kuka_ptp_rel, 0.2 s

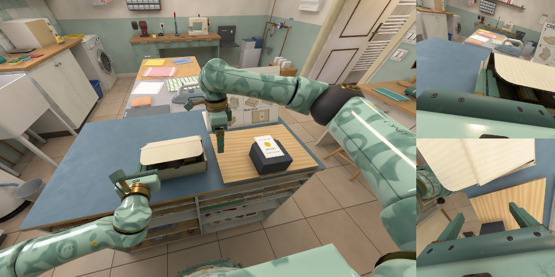R joints 93 26 -84 90 138 -127 25, 474 -120 165, -16 -6 -99, 98 -10 -15, 101. L joints 41 41 -80 130 -5 -104 118, 465 146 119, 98 3 -19, 3 -100 1, 2. Torso joints 346. Base. Head -12 46. Camera 142 -16 524, 68 -14 -72, -20 -98 0

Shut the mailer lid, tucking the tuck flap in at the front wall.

R: PTP_REL {A1 0.80, A2 -1.18, A3 0.65, A4 -2.70, A5 4.88, A6 -1.16, A7 -3.19}
L: PTP_REL {A1 0.00, A2 -0.10, A3 0.00, A4 -0.01, A5 0.03, A6 -0.09, A7 -0.05}
L: GRIP(3.3)
